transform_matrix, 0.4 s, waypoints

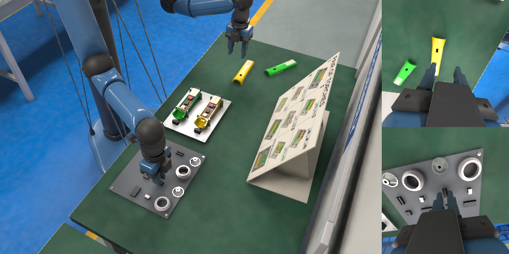R 520 -387 31, 1 0 -100, 8 -100 0, 14. L 455 223 101, 0 0 -100, -100 -9 0, 46. Base. Camera 943 -802 940, -38 54 -75, 83 56 -2
right matrix: 0.997 0.082 0.005 0.520 0.082 -0.997 0.004 -0.387 0.005 -0.003 -1.000 0.031; gripper: 0.014
left matrix: 0.089 -0.996 -0.002 0.455 -0.996 -0.089 -0.001 0.223 0.001 0.002 -1.000 0.101; gripper: 0.046
base: 0.000 0.000 0.000

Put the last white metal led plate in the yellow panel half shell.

right matrix: 0.997 0.081 0.005 0.520 0.081 -0.997 0.004 -0.387 0.006 -0.003 -1.000 0.031; gripper: 0.000
left matrix: 0.088 -0.996 -0.003 0.455 -0.996 -0.088 -0.002 0.224 0.002 0.003 -1.000 0.101
